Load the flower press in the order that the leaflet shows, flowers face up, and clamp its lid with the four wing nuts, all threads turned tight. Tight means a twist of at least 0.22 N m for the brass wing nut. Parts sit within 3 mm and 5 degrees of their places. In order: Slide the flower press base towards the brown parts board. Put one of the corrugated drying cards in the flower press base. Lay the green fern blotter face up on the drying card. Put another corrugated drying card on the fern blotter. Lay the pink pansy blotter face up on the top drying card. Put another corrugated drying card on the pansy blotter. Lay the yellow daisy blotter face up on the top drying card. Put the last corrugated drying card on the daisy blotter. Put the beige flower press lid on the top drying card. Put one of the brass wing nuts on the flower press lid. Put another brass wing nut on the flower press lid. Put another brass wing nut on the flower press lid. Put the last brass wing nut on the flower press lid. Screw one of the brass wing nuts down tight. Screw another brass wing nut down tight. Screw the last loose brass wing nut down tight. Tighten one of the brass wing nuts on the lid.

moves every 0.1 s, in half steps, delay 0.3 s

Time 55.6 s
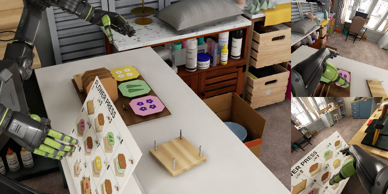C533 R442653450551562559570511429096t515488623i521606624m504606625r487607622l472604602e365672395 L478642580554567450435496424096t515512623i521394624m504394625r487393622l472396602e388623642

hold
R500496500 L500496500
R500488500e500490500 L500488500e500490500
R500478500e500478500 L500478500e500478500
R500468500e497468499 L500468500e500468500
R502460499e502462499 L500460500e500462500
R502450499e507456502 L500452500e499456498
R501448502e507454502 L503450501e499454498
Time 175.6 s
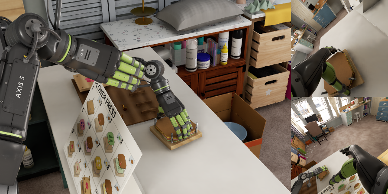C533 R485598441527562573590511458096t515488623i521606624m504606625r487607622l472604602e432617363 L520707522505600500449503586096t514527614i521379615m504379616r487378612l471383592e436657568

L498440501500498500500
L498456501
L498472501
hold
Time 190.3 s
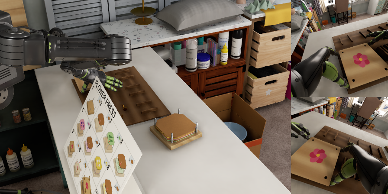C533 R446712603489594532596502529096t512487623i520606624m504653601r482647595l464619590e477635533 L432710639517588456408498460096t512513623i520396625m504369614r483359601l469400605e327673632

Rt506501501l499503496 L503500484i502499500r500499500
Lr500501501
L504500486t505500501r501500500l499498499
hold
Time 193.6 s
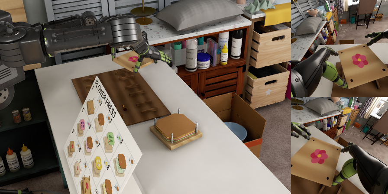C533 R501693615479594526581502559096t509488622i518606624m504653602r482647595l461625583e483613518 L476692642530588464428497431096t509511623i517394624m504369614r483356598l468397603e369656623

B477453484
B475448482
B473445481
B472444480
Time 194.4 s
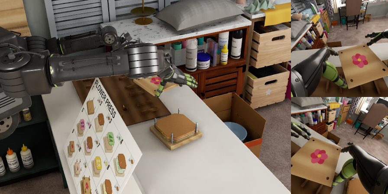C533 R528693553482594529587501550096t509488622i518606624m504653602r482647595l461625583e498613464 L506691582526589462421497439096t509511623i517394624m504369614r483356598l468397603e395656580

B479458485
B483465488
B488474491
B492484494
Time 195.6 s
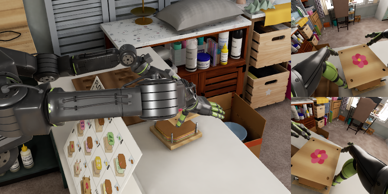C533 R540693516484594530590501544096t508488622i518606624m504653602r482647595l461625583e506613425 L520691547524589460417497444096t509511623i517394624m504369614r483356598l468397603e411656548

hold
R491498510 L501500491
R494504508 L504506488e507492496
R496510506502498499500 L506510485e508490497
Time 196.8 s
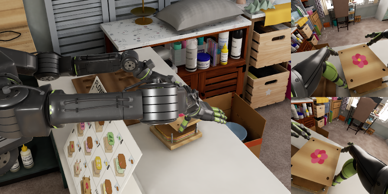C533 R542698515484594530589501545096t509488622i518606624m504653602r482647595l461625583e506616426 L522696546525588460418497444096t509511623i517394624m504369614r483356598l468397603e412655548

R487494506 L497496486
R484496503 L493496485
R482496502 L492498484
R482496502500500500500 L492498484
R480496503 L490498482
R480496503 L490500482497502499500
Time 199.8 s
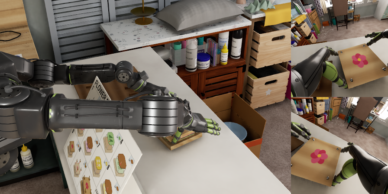C533 R536706511484595528590502544096t509488622i518606624m504653602r482647595l461625583e505622423 L516705542524588459417497444096t509512623i517394624m504369614r483356598l468397603e406662548

R501486491t501499500i500501500 L490484508t500502499i500500501
R504464486t500499500 L486462513500502500500
R501444485t502499500i501500500m500485513r502487513l504494508 L480448515502502499500t501503499i501500500m500506504r501509508l501500500
R492424490501496496500t503500500i502500500m500476518r503482517l507490511 L465442516504506499500t503501501i503500501m500514508r503521517l502499499
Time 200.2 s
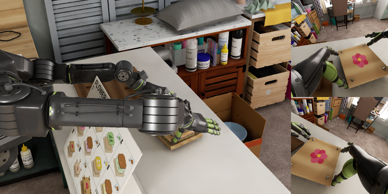C533 R537705510484595528589502545096t509487622i518606624m504653602r482647595l461625583e506620422 L515704543525588458417497444096t509512622i517394624m504369614r483356598l468397603e405661548

R481412494502490493500t504500501i502501500m500468518r504474520l508488513e495452468 L447448518508512499500t504499501i503499500m500514508l503498499
R470404498502486489500t503501500m500472511r503478513l506488511e493448467 L427462522513518500500t504498501m500515506r503520512
R460402499504482486500t502501501m499480506r502485508l504491507 L409478524515522499500i501499500m500511504r502516507
R454402501503480484500i501501500m499488503r501488504l502495504 L399486526516526499500i501500500r501514506e415500554
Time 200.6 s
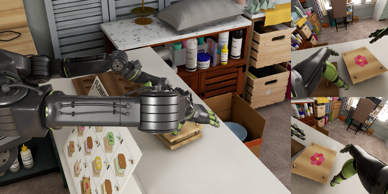C533 R535688508486595529587498549096t513487623i520604625m505624621r486624615l468614595e505612415 L507692547523590462414500450096t513514622i520394624m504383622r486376614l471396602e399661556

R452404501503478484500t501500500m500494501r501492503l501497502 L394492525517526501500m500504501e410494552
R452404501502478482500t501500500l501499501 L394494525517526501500m500502501
R451406500502478482500r500497501 L394496525517526501500r500502500
R450406502505478484500m500499500e485466475 L395494527516528499500r500501500
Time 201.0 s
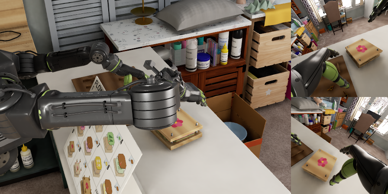C533 R526667508494595530578486561096t515488623i521606624m504608625r487609621l471606601e503603406 L485690553518594471406507466096t515512623i521396625m504392625r487392621l471395602e381661567

R450406502505478484500r500499500e484464478 L395496527516528499500
R448408501505478484500 L395498527516526499500
R443412500503478484500 L393500528517526501500
R437414500502478482500 L395498527519526500500
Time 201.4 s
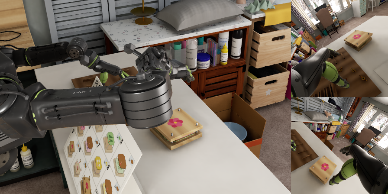C533 R517650508500595532566475571096t515488623i521606624m504607625r487607622l472605602e499596400 L466689558515597479402511484096t515512623i521396625m504393625r487393621l471395602e360658574

R432418500504478482500 L397498526518526498500
R430420500505478484500e484468491 L406500523515522499500
R430424500503478484500e484464495 L420500521513518500500
R437432500503480484500e487472498 L444498515508514499500
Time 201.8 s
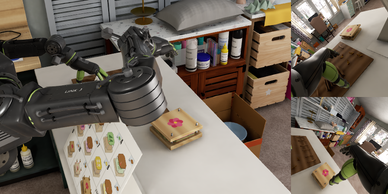C533 R504631509508593536550465579096t515488623i521606624m504607625r487607622l472605602e496591396 L444689565513599491401513505096t515513623i521396625m504393625r487393621l471395602e338649577

R448444501502484489500e489476499 L465498508506510500500
R464458500504488492500 L484498503
R477474499503492495500
R489488498
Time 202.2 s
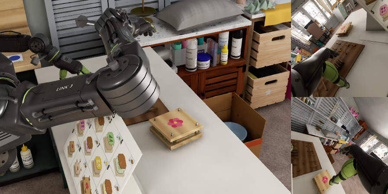C533 R491617509513591539534459584096t515488623i521606624m504607625r487607622l472605602e493585395 L431689568513599497402513517096t515513623i521396625m504393625r487393621l471395602e326641576

L499498498
R499498496500500500500
hold
R499498498
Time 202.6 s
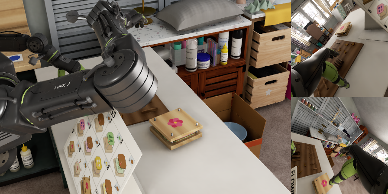C533 R488614509514590541530457585096t515488623i521606624m504607625r487607622l472605602e492584395 L430689569513599497402513517096t515513623i521396625m504393625r487393621l471395602e325641576

Lm500501500
Li499498499m500511501r500505501
Li497498499m500539491r500532499l502515506
Li495498499m501557467r502561476l505546502
Lm502547453r502556455l507563477
Lm502522460r504531452l506546454
Lm501505480l503519459
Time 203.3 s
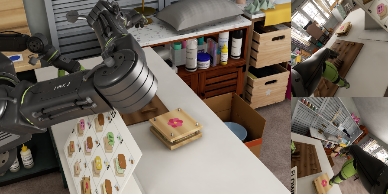C533 R488614509513590541530457585096t515488623i521606624m504607625r487607622l472605602e492583395 L430689569513599497402513517088t515513623i519396625m504422621r487415622l473405607e325641576

Ll500500481
Lr500500494l501500495
Ll500499497
hold
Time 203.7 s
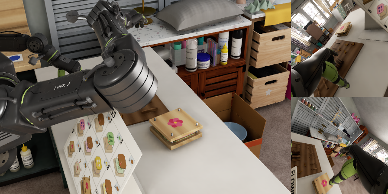C533 R488614509513590541530457585096t515488623i521606624m504607625r487607622l472605602e492583395 L430689569513599497402513517072t515513623i516394624m506456575r490460571l478462563e325641576

Ll500500499
Ll500500499
hold
hold
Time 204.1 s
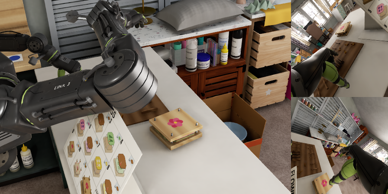C533 R488614509513590541530457585096t515488623i521606624m504607625r487607622l472605602e492583395 L430689569513599497402513517072t515513623i516394624m506456575r490460566l478461560e325641576

hold
B500501496
B500505486
B501509473
B502514459
B503518448
B503521438
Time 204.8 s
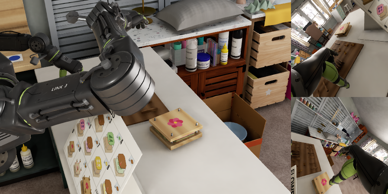C533 R489614505516590540535457583096t515488623i521606624m504607625r487607622l472605602e489583392 L435689567512599497403513522072t515513623i516394624m506456575r490460566l478461560e329641580

B503523431
B503524427
B504525425
B504525425
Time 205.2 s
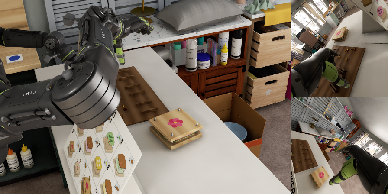C533 R492614493523590536550457575096t515488623i521606624m504607625r487607622l472605602e471584382 L450689564512599494409513540072t515513623i516394624m506456575r490460566l478461560e347641595

B504523429
B503521436
B503519444
B502516454
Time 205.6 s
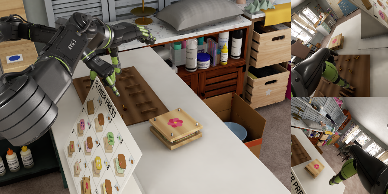C533 R491614478530590530565457563096t515488623i521606624m504607625r487607622l472605602e446584373 L466689556510599492420513559072t515513623i516394624m506456575r490460566l478461560e373641609

B501511466
B501506480
hold
hold
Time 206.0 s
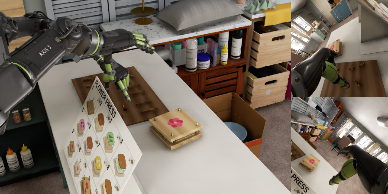C533 R489614469534590526573457554096t515488623i521606624m504607625r487607622l472605602e430584371 L474690551509599491428513569072t515513623i516394624m506456575r490460566l478461560e391641615

hold
hold
hold
hold
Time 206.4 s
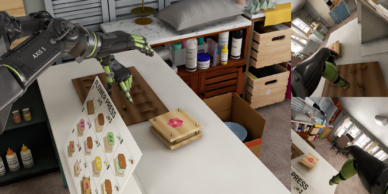C533 R490614468534590526573457553096t515488623i521606624m504607625r487607622l472605602e429584371 L475689550509599491429513569072t515513623i516394624m506456575r490460566l478461560e392641615

hold
hold
L497510499t500485502i499509502
L496526499t500482502i499512502
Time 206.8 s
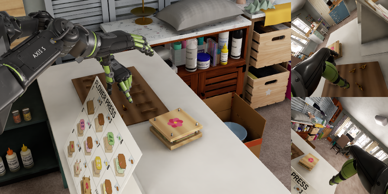C533 R489614468534590526573457554096t515488623i521606624m504607625r487607622l472605602e429583371 L475689550509599491429513569072t515513623i516394624m506456575r490460566l478461560e392641615

L496546501i500512501
L497558503502500499500t500489500i500511500
L495550504t500489500i500510500
L496532501t500487500i500511500
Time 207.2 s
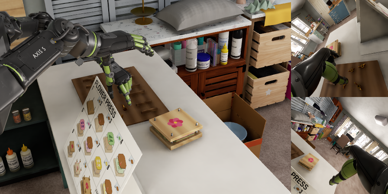C533 R489614468534590526573457554096t515488623i521606624m504607625r487607622l472605602e429583371 L475697550509599491429513569048t515495625i515408626m506456575r490460566l478461560e392643615

L497516499t500489500i500511500
Lt500491500i500511500
Lt501491500i500512500
Lt500491500i500513500
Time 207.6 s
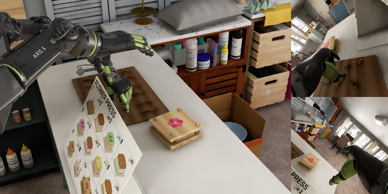C533 R490614468534590526573457554096t515488623i521606624m504607625r487607622l472605602e429583371 L474703551509599491429513569029t515483625i515420626m506456575r490460566l478461560e391646614

Lt500496500i500506500
Lt501492498i501510498m500500499r500499499l501500499
Lt500499500i500503500l501500500
Lt501494498i501507498
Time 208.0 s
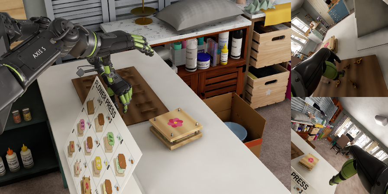C533 R489614468534590526573457554096t515488623i521606624m504607625r487607622l472605602e429583371 L474703550509599492429513569013t515473625i515434626m506456574r490460566l478461559e391646614

Lt499502501i499499501m500500501
Lt500495499i500505499m500500501
Lt499502501i499498501r500500501
Lt500499500
hold
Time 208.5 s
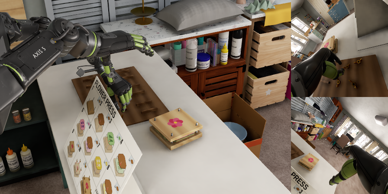C533 R489614468534590526573457554096t515488623i521606624m504607625r487607622l472605602e429583371 L474703550509599492429513569005t515468624i516440625m506457574r490459566l479461559e391646614

Li500499500
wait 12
L500506500
L502514499501502502500t500496499i500504499m500500499r500500499
L503524497t500501500i499500500
L503530497t500500501i500499500
L501526497t500501501
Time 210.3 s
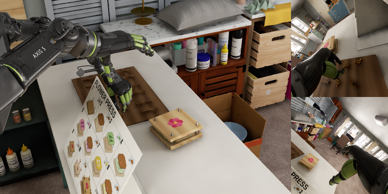C533 R489614468534590526573457554096t515488623i521606624m504607625r487607622l472605602e429583371 L475705551509599492429512569005t515468624i516439625m506456574r490460566l479461560e392647613

L500514500m500500501
hold
L497500499
hold
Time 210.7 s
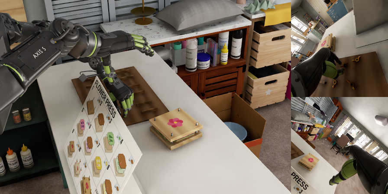C533 R490614468534590526573457554096t515488623i521606624m504607625r487607622l472605602e429583371 L476710550508599492429512570006t515468625i516439625m506456574r490460566l479461559e393650612

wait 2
Lt500494500i500504501
L500498500
Lt500494500i501506500
Lt500494499i501508499
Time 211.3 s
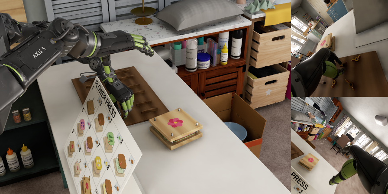C533 R490614468534590526573457554096t515488623i521606624m504607625r487607622l472605602e429583371 L475711550508599492429512570004t515467625i516439626m506456575r490460566l479461559e393650612

Lt500495499i501507499
Lt500497499i500504499m500500499
Lt501492497i501508497m500500497r500500499l500500499
Lt501487495i502512495r500500497l500500497
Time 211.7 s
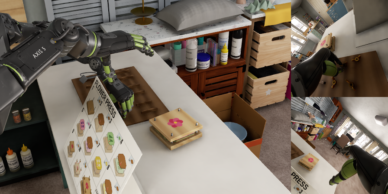C533 R490614468534590526573457554096t515488623i521606624m504607625r487607622l472605602e429583371 L476711550508599492429512570000t515461625i516445626m506456575r490460566l479461559e393650612

Lt502486494i503513494m500500497
Li503513494m500500497r500500497l501500497
Lm500500497r500500497l501499498
L499486498t502487496m500500497l501499498
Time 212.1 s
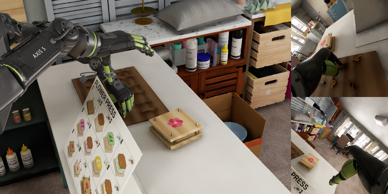C533 R489614468534590526573457554096t515488623i521606624m504607625r487607622l472605602e429583371 L476711550508599492429512570000t515459624i517447625m506456572r490460563l479461557e393650612

L501472497499498498500m500500497r500500497l500500498
L507448496
L513428494500496500500m500500497r500500497l500500498
L528422488500492500500
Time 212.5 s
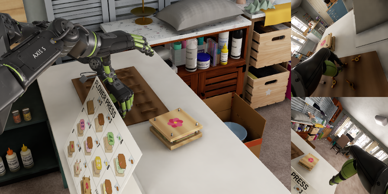C533 R490614468534590526573457554096t515488623i521606624m504607625r487607622l472605602e429583371 L476709550508599492429512569000t515459624i519447625m506456568r491460561l479460555e393649612

L542432481500488500500i500514495m500500497r499499498l500499498
L564452472500484500500
L581474466500480500500
L593488462500476500500t503487495m500499499r500498499l500499499
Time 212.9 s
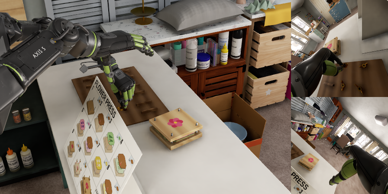C533 R489614468534590526573457554096t515488623i521606624m504607625r487607622l472605602e429583371 L482694548510599492425512565000t515459624i518446625m506456565r490460557l479460552e398647612

L595494462501474497500
L595496462501474497500e580518437
L595498462501476497500
L597498463501476497500
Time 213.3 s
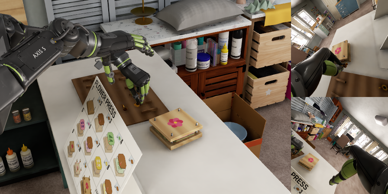C533 R490614468534590526573457554096t515488623i521606624m504607625r487607622l472605602e429583371 L499690542510599493416512554000t515459624i516447626m506455563r490458556l478459551e414654601

L595498464501474497500
L595496464501474497500
L595498464501476496500
L586502467501478496500
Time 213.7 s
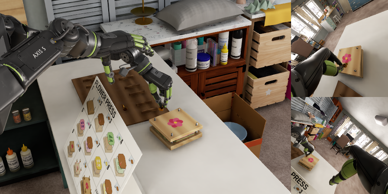C533 R490614468534590526573457554096t515488623i521606624m504607625r487607622l472605602e429583371 L520690533511599495408512537000t515459624i516447626m506455563r490457556l478459551e431655585

L571506474501480497500
L549508483501486497500
L527506491501492497500
L508504499501496497500
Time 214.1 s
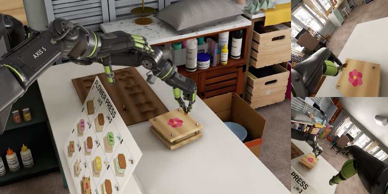C533 R490614468534590526573457554096t515488623i521606624m504607625r487607622l472605602e428583371 L539690526512599497403512521000t515459624i516447626m506455563r490457556l478459551e444652567

L501500502
hold
hold
hold
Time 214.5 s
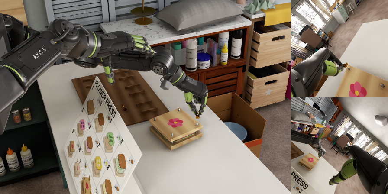C533 R490614468534590526573457553096t515488623i521606624m504607625r487607622l472605602e428583371 L545692523512599498402513516000t515459624i516447626m506455563r490457556l478459551e446651563

hold
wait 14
Lt504487495
hold
hold
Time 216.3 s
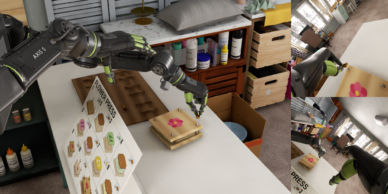C533 R490614468534590526573457554096t515488623i521606624m504607625r487607622l472605602e428583371 L545692524513599498402513516000t515459624i516447626m506455563r490457556l478459551e446651563

hold
hold
hold
hold
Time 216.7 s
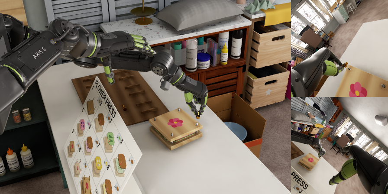C533 R490614468534590526573457554096t515488623i521606624m504607625r487607622l472605602e428583371 L545692524513599498402513516000t516459624i516447626m506455563r490457556l478459551e446651563

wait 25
Lt502487495
hold
hold
hold
hold
hold
